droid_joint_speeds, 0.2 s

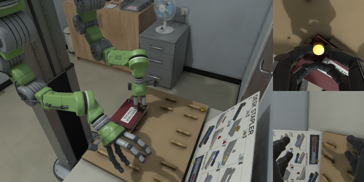R joints 2 -43 60 94 154 66 -20, 549 -241 1019, 81 -14 -57, -58 -10 -81, 114, tips 18 -65 147, 18 65 147, -18 65 147, -18 -65 146. L joints -22 -33 74 69 122 145 -92, 400 70 940, -1 0 -100, 57 -82 -1, 19, tips 18 17 146, 18 -18 146, -18 -5 141, -18 5 141. Torso joints 775. Base. Camera 744 -540 1619, -39 66 -64, 87 49 -3

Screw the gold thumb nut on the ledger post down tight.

[0.00, 0.00, 0.00, 0.00, 0.00, 0.00, 0.00, 0.10, 0.000, 0.000, 0.000, 0.000, 0.000, 0.000, 0.000, 0.000, 0.000, 0.000, 0.000, 0.000, 0.01, -0.12, 0.09, 0.02, 0.08, -0.13, -0.45, 0.97, 0.000, 0.000, 0.000, 0.000, 0.000, 0.000, 0.000, 0.000, 0.000, 0.000, 0.000, 0.000, 0.000, 0.000, 0.000, 0.00]
